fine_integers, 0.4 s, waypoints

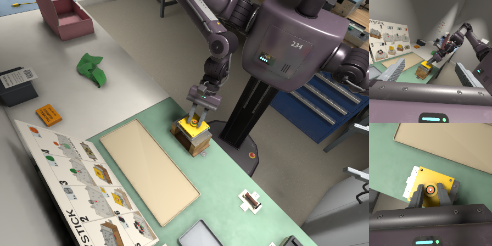R 457 -123 119, 47 8 -88, 17 -99 0, 29. L 430 287 344, 20 -98 -7, -94 -21 28, 110. Base. Camera 927 40 756, -55 -24 -80, -56 81 15
45705,-12281,11906,-29955,-2583,-7582,2850,43027,28661,34437,15145,-9088,11163,11000,0,0,0

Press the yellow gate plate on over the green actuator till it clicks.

45516,-12280,10418,-30008,-2609,-7368,0,43143,28661,34404,15158,-9092,11156,11000,9,7,0
